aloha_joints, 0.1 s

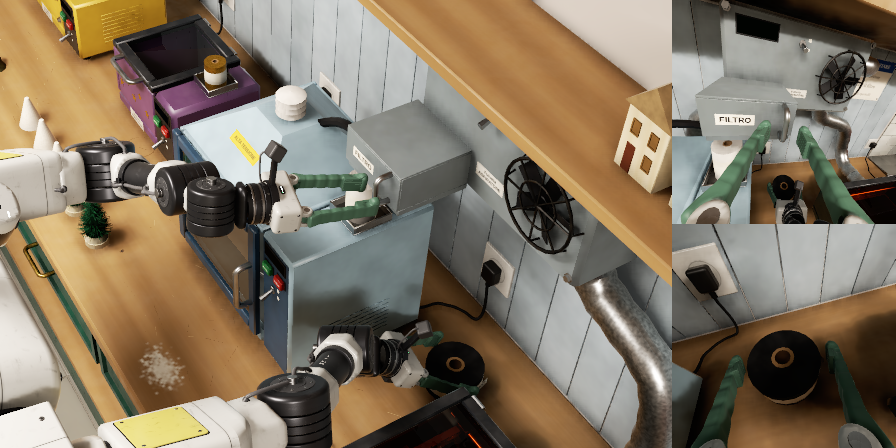R joints 103 5 -119 52 -27 -40 -39, 875 -149 51, 84 -12 -53, -14 -99 0, 124. L joints 94 10 -59 106 -14 -79 -109, 716 -42 470, 96 -24 -14, -24 -97 0, 42. Torso joints 501. Camera -34 -1066 1650, 40 59 -70, 85 -53 4
[1.632, 0.183, -1.036, 1.846, -0.240, -1.377, -1.904, 0.34, 1.799, 0.095, -2.082, 0.910, -0.463, -0.691, -0.689, 1.00, 0.501]

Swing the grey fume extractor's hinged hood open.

[1.650, 0.181, -1.055, 1.802, -0.230, -1.338, -1.896, 0.34, 1.774, 0.068, -2.094, 0.830, -0.430, -0.649, -0.712, 1.00, 0.501]
